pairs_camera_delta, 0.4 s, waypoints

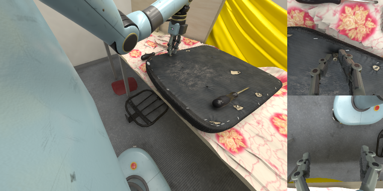R 253 379 159, 0 62 78, -55 -65 52, 104. L 158 -251 551, 1 62 78, 74 -53 42, 17. Camera 1104, 0 -62 -78

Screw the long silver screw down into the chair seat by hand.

R: position x=+0 y=+0 z=+0 | L: position x=+0 y=+0 z=+0 rotation rx=-0.5 ry=-34.8 rz=-43.8 grip=+1
